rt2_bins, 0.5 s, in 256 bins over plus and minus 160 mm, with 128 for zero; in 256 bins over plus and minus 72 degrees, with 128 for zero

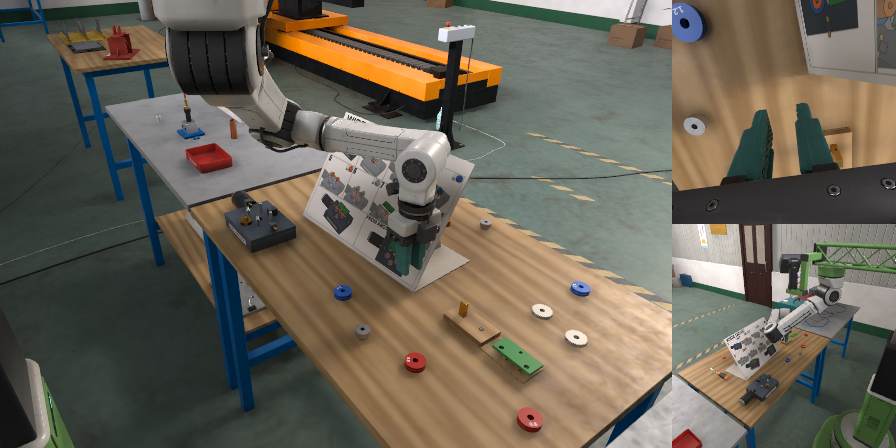R 657 -60 102, -1 1 -100, 100 3 0, 25. Base. Camera 94 -662 695, 46 72 -52, 84 -54 0

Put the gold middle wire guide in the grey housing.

0 170 61 124 128 128 128 189 128 128 128
